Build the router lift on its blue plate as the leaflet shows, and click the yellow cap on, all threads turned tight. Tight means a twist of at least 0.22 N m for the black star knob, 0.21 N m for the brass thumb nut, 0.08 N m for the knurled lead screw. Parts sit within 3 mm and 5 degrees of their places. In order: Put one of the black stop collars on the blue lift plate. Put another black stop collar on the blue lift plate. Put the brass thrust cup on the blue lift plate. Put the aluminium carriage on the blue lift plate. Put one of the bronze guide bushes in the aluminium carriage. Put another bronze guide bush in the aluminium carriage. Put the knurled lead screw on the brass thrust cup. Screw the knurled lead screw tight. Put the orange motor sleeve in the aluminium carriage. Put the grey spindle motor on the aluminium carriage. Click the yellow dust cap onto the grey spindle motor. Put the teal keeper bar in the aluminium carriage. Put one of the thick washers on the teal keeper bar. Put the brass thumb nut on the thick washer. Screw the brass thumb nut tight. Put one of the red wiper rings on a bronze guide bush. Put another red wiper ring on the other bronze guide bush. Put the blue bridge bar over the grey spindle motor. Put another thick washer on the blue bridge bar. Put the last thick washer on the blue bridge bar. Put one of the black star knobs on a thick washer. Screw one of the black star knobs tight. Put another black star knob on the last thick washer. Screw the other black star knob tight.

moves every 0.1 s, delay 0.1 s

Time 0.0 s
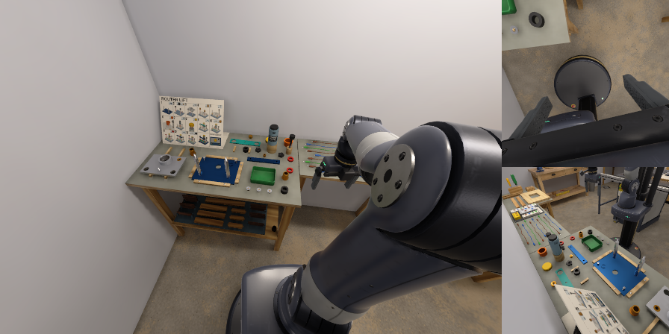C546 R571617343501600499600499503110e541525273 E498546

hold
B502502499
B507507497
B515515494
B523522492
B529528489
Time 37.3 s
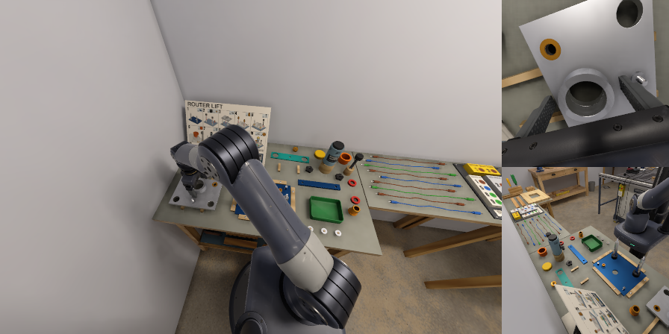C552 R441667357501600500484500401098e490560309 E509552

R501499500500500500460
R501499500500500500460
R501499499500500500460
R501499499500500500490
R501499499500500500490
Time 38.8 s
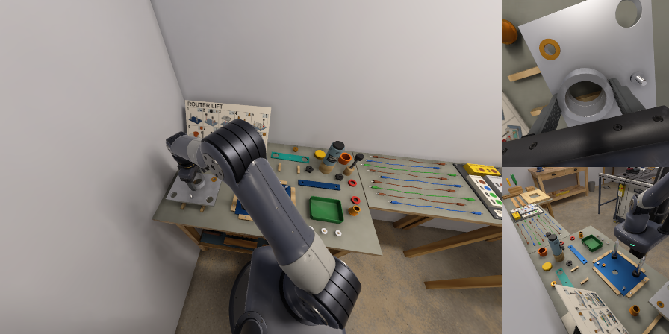C552 R443650357502600500485500401072e495551305 E509552

R526448497
R533455496
R539459496
R545465496
R548470495
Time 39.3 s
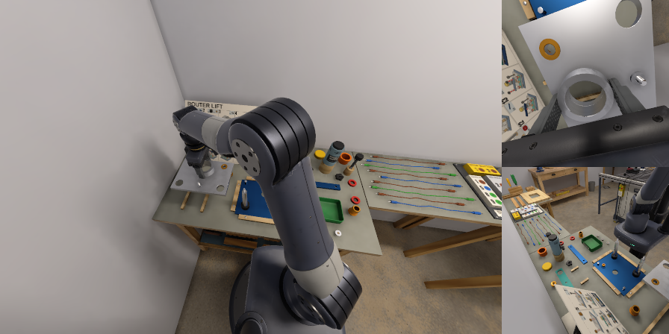C552 R459629356501600501485501401072e508539298 E509552

R550476494
R551481494
R554485495
R554488495
R555492494
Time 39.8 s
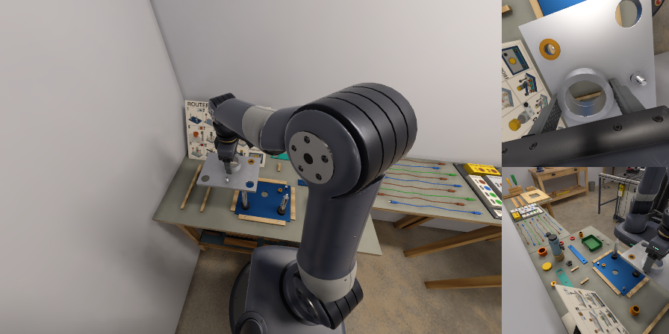C552 R490619353501600500485501401072e528528285 E509552

R554496494
R553502495
R549508495
R536513496
R520515498
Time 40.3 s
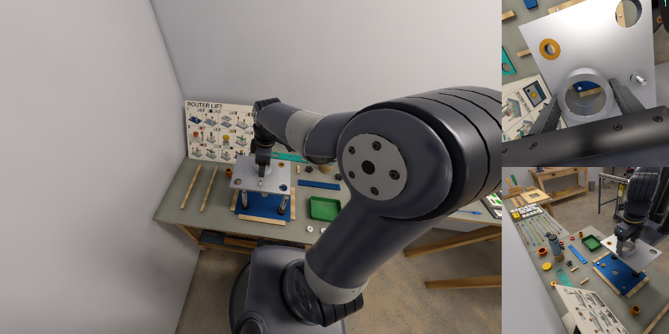C552 R514623350501600500485500401072e536525279 E509552

R509510499
hold
hold
hold
R500508499
R500519499498500501500
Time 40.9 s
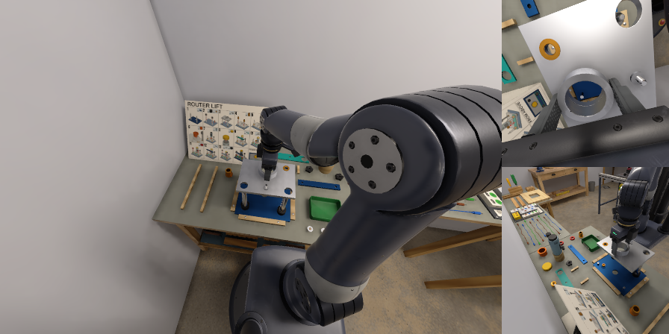C552 R518627350501600500485501401072e537525281 E509552

R501521499
R501518499
R501522498
R501528499
R501531499
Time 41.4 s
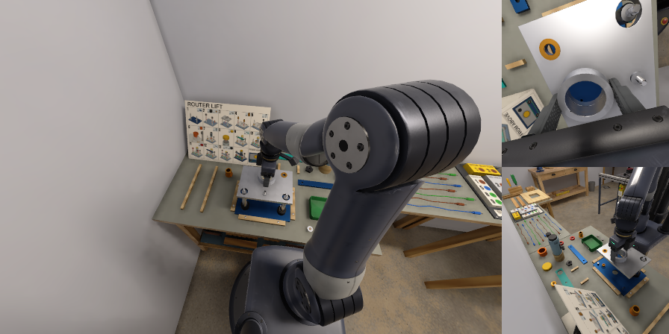C552 R517640350500600499485499401072e535528288 E509552

R501531499
R501530499
R501529498
R501521498
R501512498
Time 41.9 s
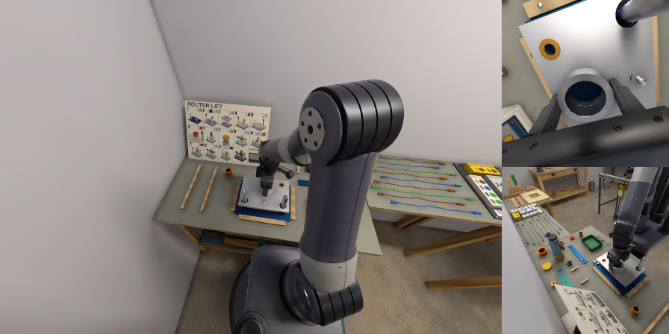C552 R518661350500600499485499401072e531535303 E509552

R501503498
hold
hold
R501501499500500500512
hold
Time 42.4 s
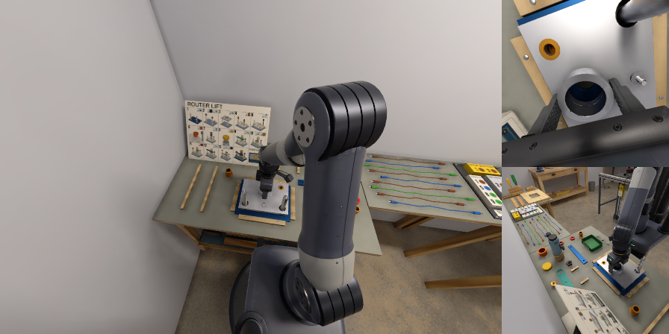C552 R518663350500600499485499401072e530535304 E509552

hold
R500499499
hold
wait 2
R501483499
R497467502500500502469
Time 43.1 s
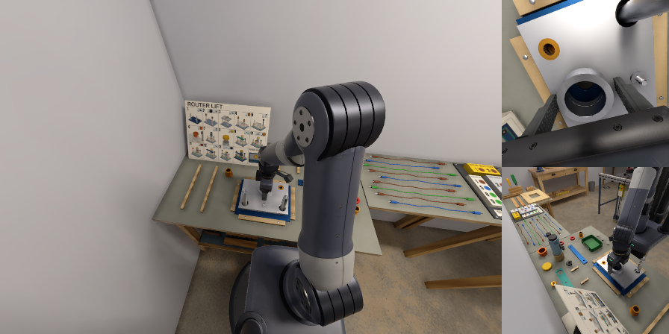C552 R517663350500600499485499401084e531534302 E509552

R479466513501498508500
R458474526502496514500
R445487534502495519500
R440498537502494522500
R439505538502493523500
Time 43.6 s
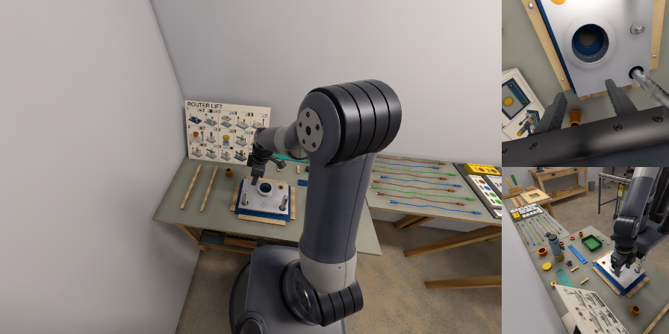C552 R498650362477597501491499400053e529536305 E509552

R441509536502494522500
R452512529501496518500
R466513521501497513500
R482509511
hold
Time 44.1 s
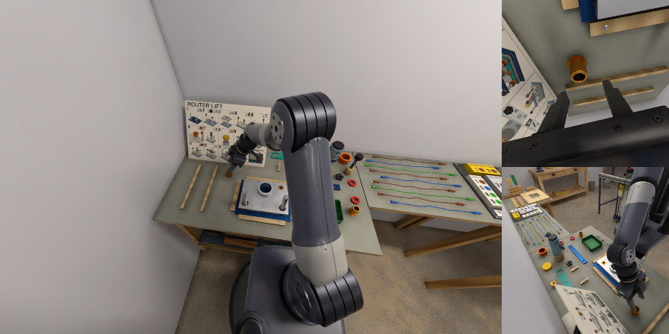C552 R473655377449586499501499400053e523547318 E509552

hold
R501499499500500501500
hold
hold
R501513499
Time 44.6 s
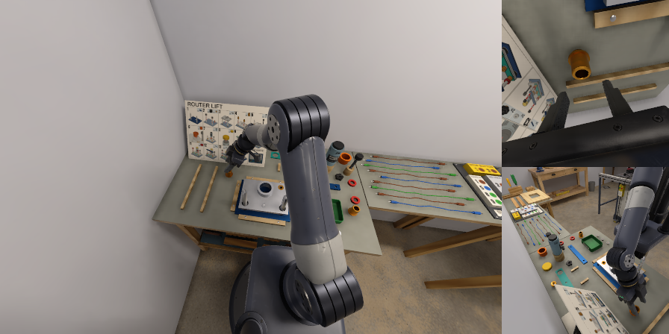C552 R472655378447585499501499400053e522549319 E509552

R501526500
R501527500
R501520499
R502511498
R501503499
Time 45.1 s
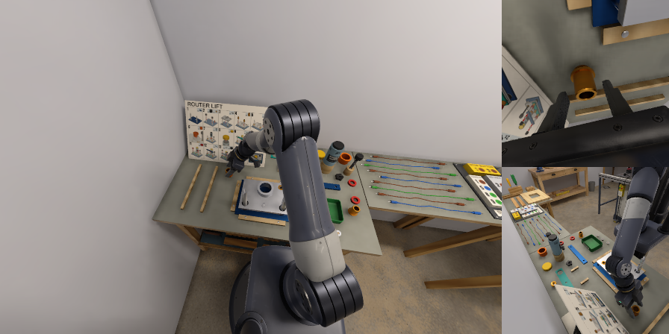C552 R472666378447585499501499400053e521554324 E509552

hold
R501499499500500500460
R501499499500500500460
R501499499500500500460
R501499499501500500460
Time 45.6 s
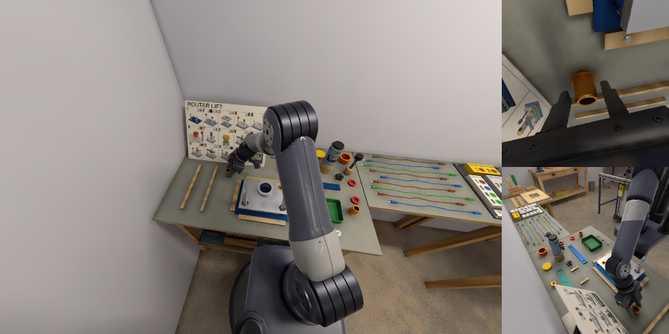C552 R472667378447585499501499400038e521555325 E509552

R501499499501500500467
R501498499500500500500
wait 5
R501498499
hold
hold
R503481495
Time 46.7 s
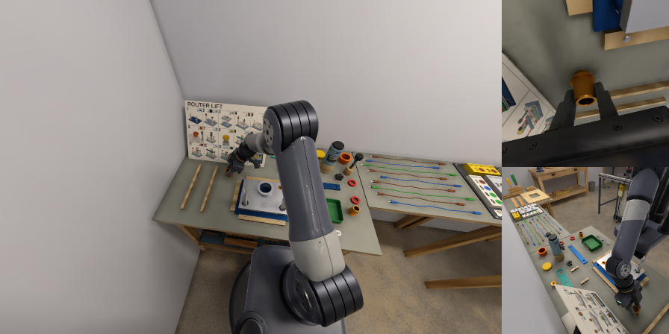C552 R472667378447585499501500400031e521555325 E509552

R506463489
R511452477500499500500
R516449468
R519449462500499500500
R520451459500498500500
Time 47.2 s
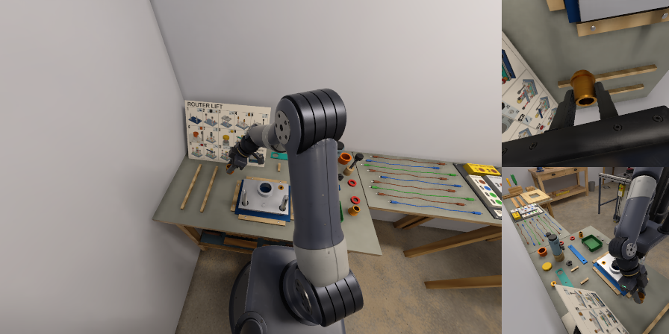C552 R476648369447585499501500400031e526541311 E509552

R521454456
R523457455
R524461452499499500500
R524470452499498500500
R519491463
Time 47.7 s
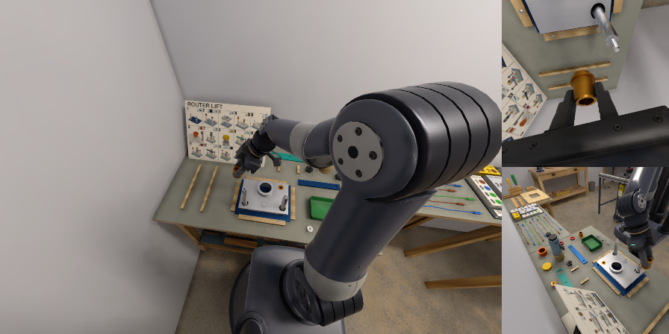C552 R489623343448585498504500400031e539524274 E509552

R512511477
R506513489
hold
hold
hold
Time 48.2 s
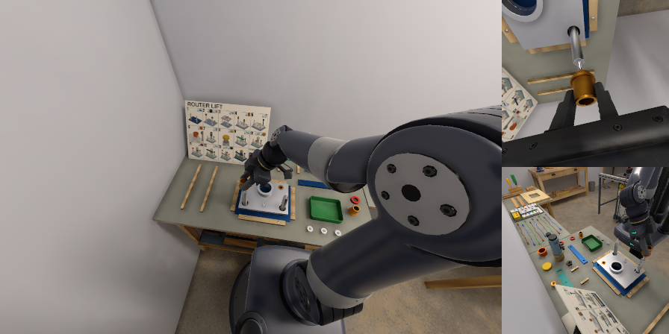C552 R493625334448585497505499400031e540523271 E509552

hold
hold
R500500500
hold
R501500500
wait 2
R501510500
R501521500500500501500
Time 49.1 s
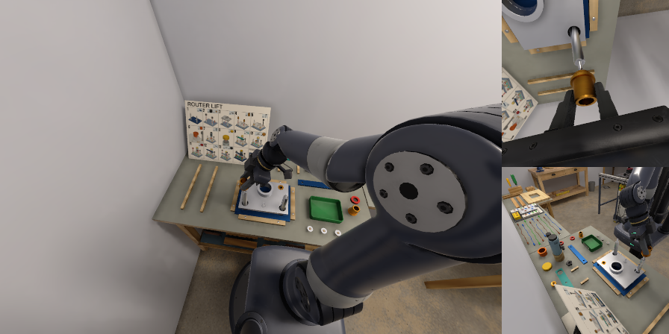C552 R493625334448585497504499400031e540523272 E509552

R501523500
R501522499
R501530499
R501540500
R501544500
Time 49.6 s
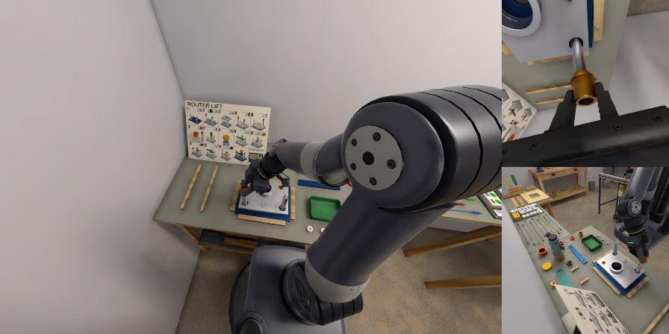C552 R493641334446584497505499400031e536527287 E509552

R502542499501498500500
R502532499501487500500
R502519499500476500500
R502509498500473500500
R502503499500476500500
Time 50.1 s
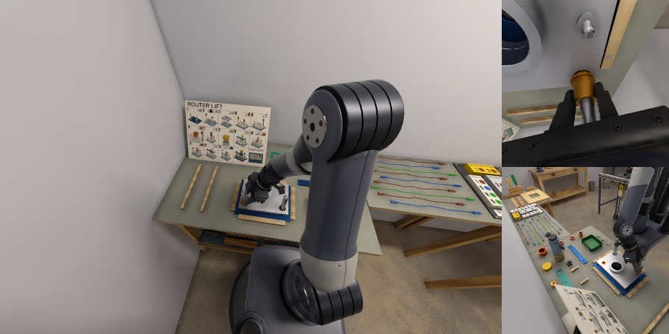C552 R493659334448584484528500404031e532536305 E509552

R502500499500485500500
hold
hold
R501500500500500500513
hold
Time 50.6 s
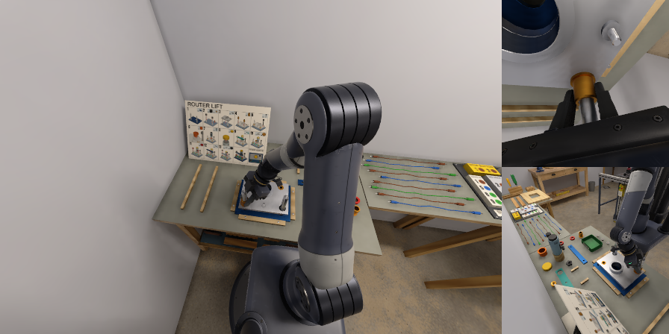C552 R493659334452584476545500411032e531537307 E509552

hold
R501499499
hold
hold
R508486503
R516471507
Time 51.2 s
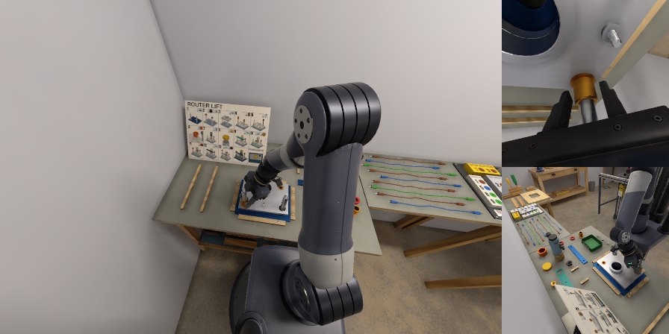C552 R494659334452584475545499411044e531537307 E509552

R522462509
R527457508500500500510
R537457507500499500500
R546461504
R554469501
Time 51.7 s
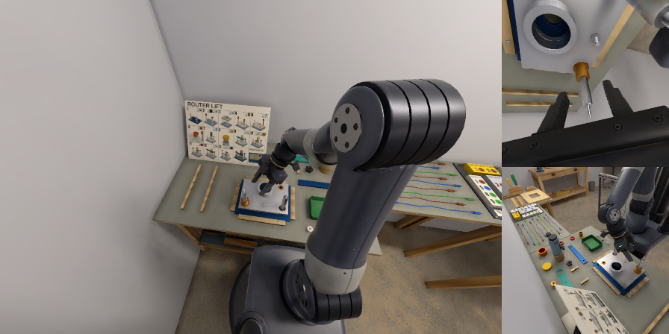C552 R512635339452584476545500411054e542528291 E509552

R559478498500499500500
R562487497
R563493495
R563499493499498499500
R563504492
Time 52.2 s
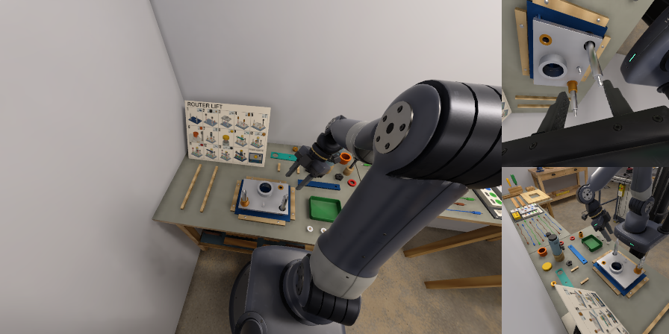C552 R542628337452584475546500411054e550527287 E509552

R563508491
R562512490500499500500
R562516490
R561519490500498499500
R560522490
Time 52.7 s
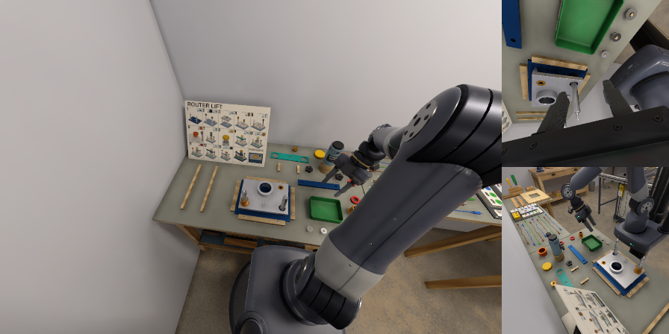C552 R580635331453584474548500412054e568533294 E509552

R558525490
R556531490
R551535490
R538535492501498499500
R523532495
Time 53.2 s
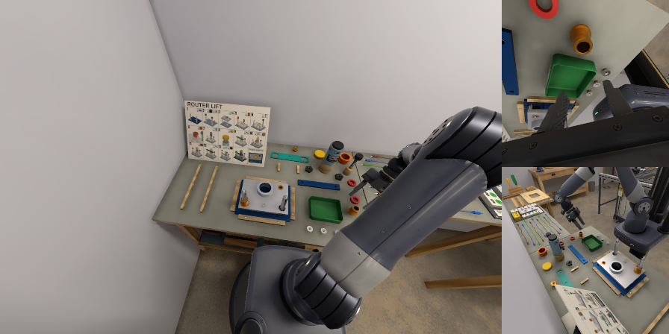C552 R608650326453584473549500413054e587546300 E509552

R509519498
R502507499500500500500
hold
hold
hold
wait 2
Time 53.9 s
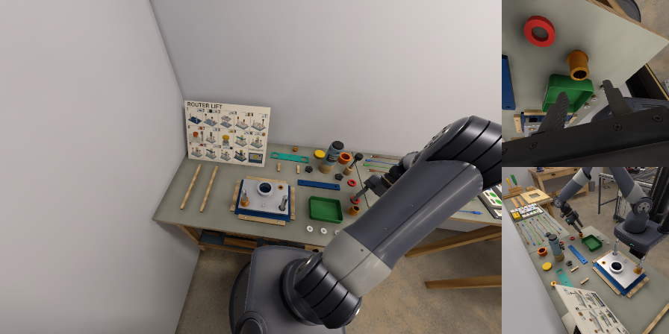C552 R610655326453584474549500413054e591549301 E509552

R498500500
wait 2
R500499499
hold
R500507500
R500520501
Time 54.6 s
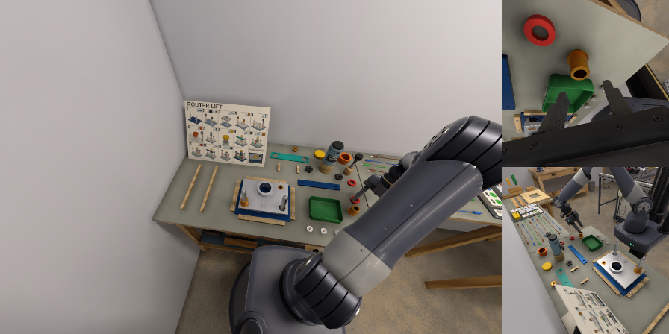C552 R610657326454585474549500413054e591549302 E509552

R500526501
R500523500
R499515500
R499507500
hold
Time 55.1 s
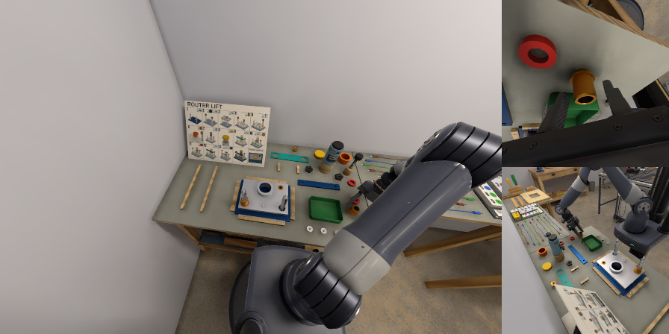C552 R610667326453584473549500413054e595555305 E509552

hold
R500499499500500500460
R500499499500500500460
R500499499500500500460
R500499500500500499460
R499500500500500499465
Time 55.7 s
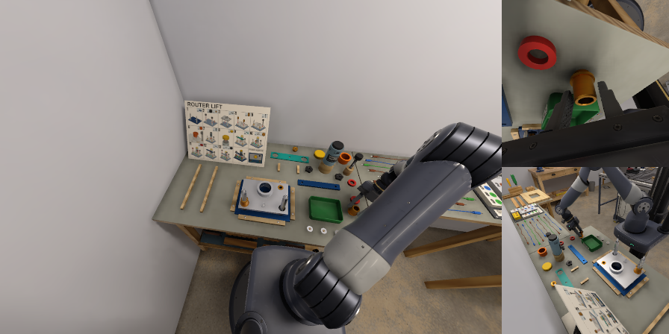C552 R610667326453584473549500413035e595555305 E509552

R499500499500500500500
hold
hold
hold
R496484500
R490467500500499500500
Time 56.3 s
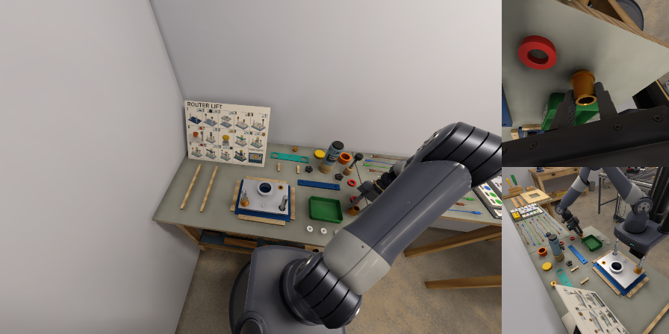C552 R610667326454585473549500413030e595555305 E509552

R476457500500498500500
R463456499500498500500
R455458500500498500500
R451462500500497501500
R447466500500497501500
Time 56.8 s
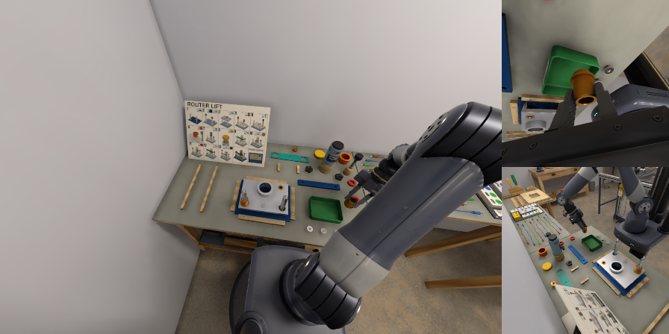C552 R595646327455585472552499414030e579540298 E509552

R446469500500498501500
R445471500499498501500
R444473500499497501500
R443475500500497500500
R442477500500498500500
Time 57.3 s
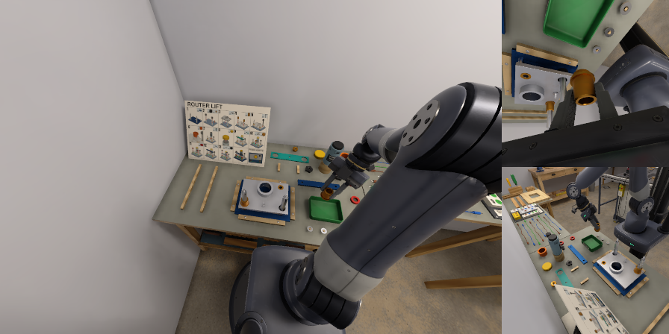C552 R566630327457585469557499418030e558528287 E509552

R442481501500498501500
R443487501500498501500
R456499501500499501500
R472510501500499501500
R487509501
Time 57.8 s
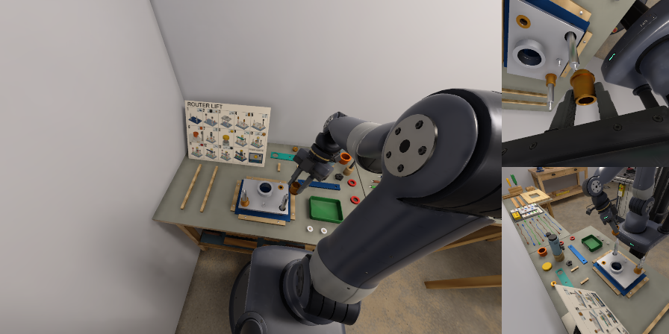C552 R535623327459585467560499420030e546525280 E509552

R497503500
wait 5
R501499500
hold
hold
R501511499
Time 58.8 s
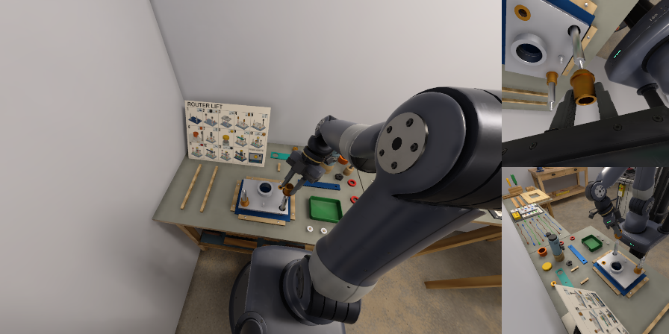C552 R533625327458585467561499420030e546525280 E509552

R501521499500500499500
R501523500
R501522499
R501530499
R500539500
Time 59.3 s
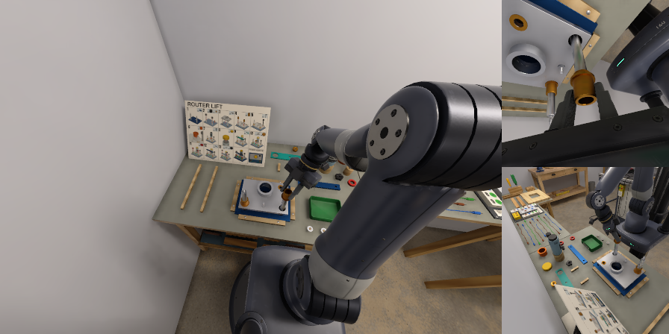C552 R533637327459585467561499421030e548528290 E509552

R501544500
R501543500501502500500
R501532500501513500500
R500519501500524500500
R500509501500526500500
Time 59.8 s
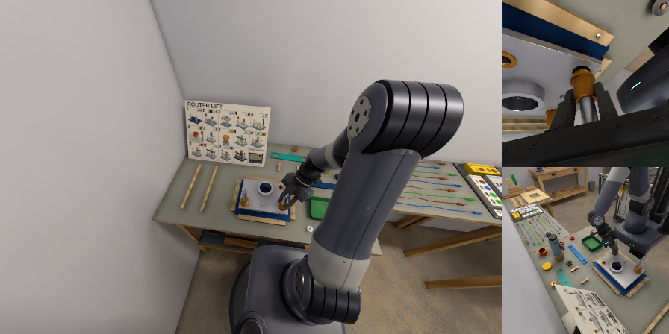C552 R533657327456585471554499416030e551534302 E509552

R501504501500524500500
R501500500500515500500
hold
hold
R501500500500499500513
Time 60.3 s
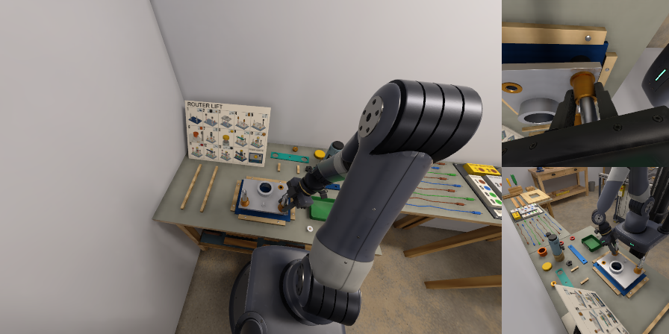C552 R533659328449585487523499403030e553533301 E509552

hold
R500500499
hold
hold
hold
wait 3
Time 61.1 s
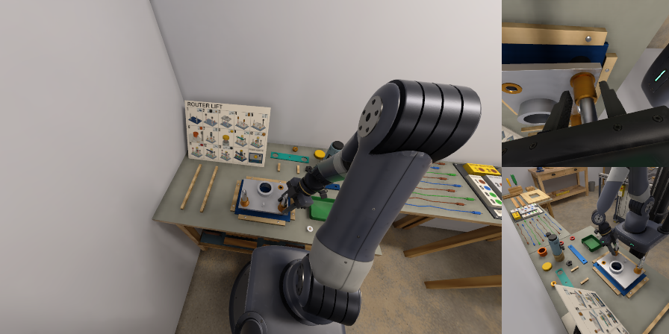C552 R532659328449585487524499403043e553533301 E509552

hold
R507486501
R517473504500500500511
R527468509500498498500
R535469514501495496500
R544475521502491494500
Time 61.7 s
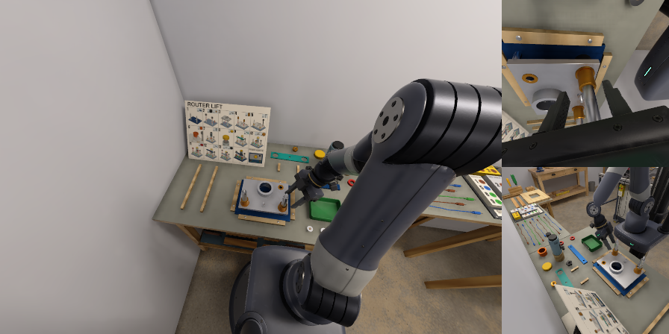C552 R541648331451586486526499403054e554530294 E509552

R552481526503488492500
R556486529503487491500
R557489531504486490500
R556491531505485490500
R556491531506485490500
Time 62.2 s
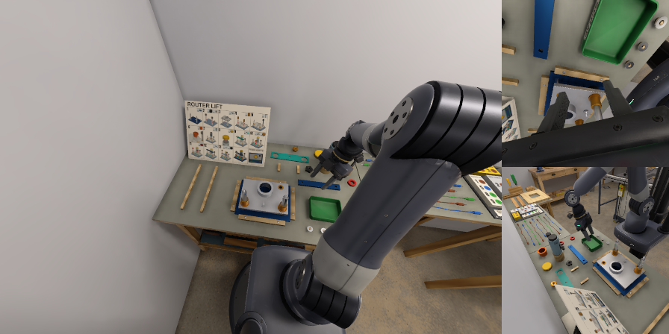C552 R574638348471594482550499413054e561533297 E509552

R557492533507484490500
R556493533508484490500
R556494533508485491500
R557495533508485492500
R556496534508486493500
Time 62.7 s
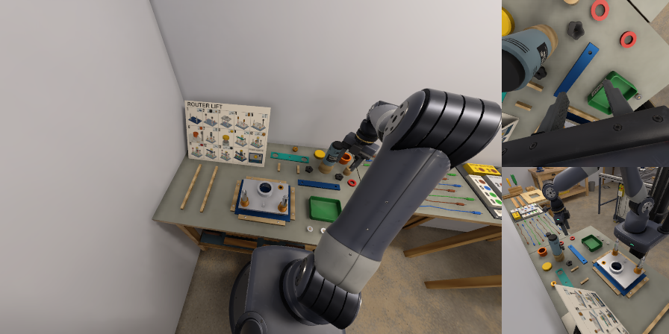C552 R605634366492599490572499431054e571541306 E509552

R553498533508488493500
R544501528506491495500
R532504520504493497500
R517504511503496498500
R505501503
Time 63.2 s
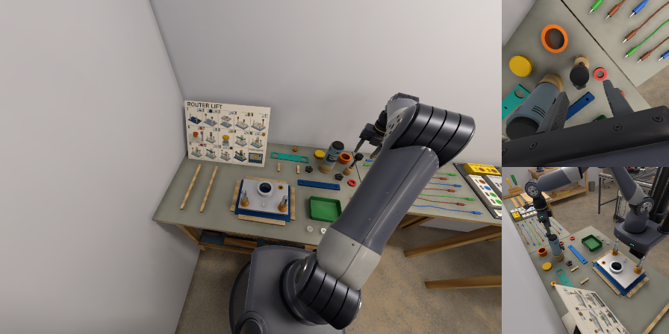C552 R625635378499600498582499443054e579550313 E509552

hold
hold
R499512505
R499523510
R499526508
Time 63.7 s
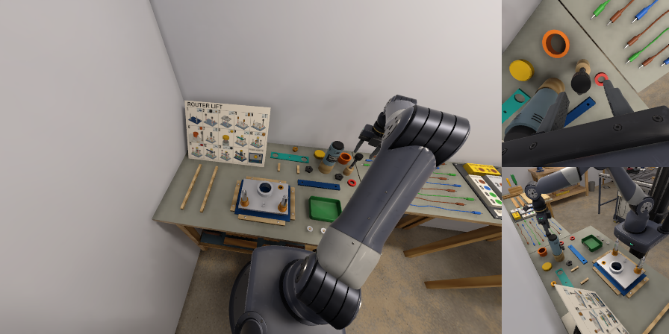C552 R626640381500600499582499443054e581554316 E509552

R500522502
R500512499
hold
R499499499
R499499499500500500460
R500499499500500500460
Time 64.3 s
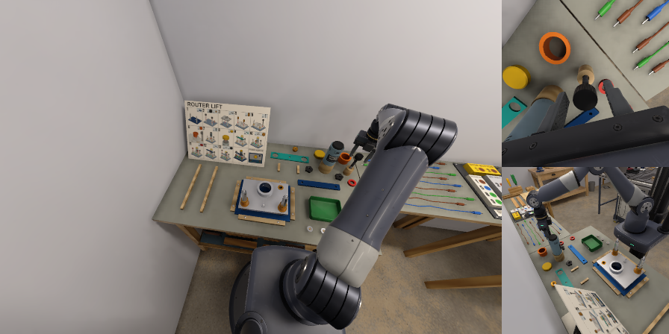C552 R626646382500600499582499443054e582556317 E509552

R500499499500500500460
R500499499500500500460
R499499499500500500467
hold
hold
hold
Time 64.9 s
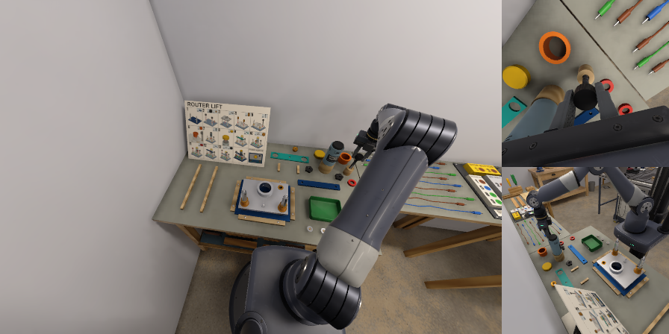C552 R626646382500600499582499443031e582556318 E509552

R500483499
R498466499500499500500
R491458496501496500500
R480459493501491500500
R463465488500484500500
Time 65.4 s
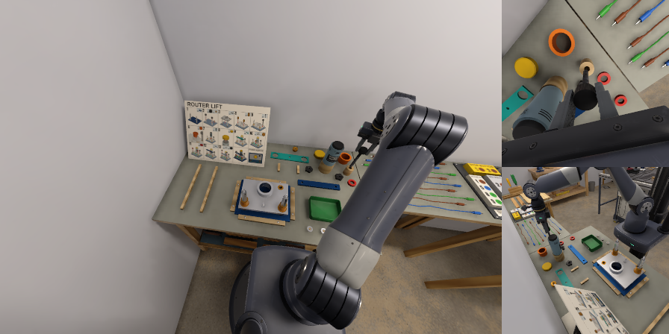C552 R621630380500600500586500449031e577548312 E509552

R449474483500478500500
R441479480500474500500
R440483480500472500500
R438486480500470500500
R439487480500470500500
